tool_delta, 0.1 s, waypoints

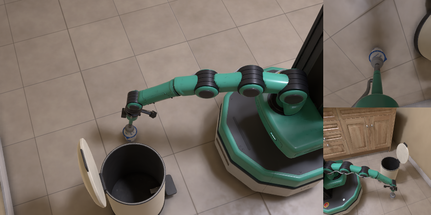R -143 1722 832, -15 99 1, -8 0 -100, 40. Camera 1823, 0 88 48, 100 0 0

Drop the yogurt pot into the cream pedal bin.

R503500531499499499500
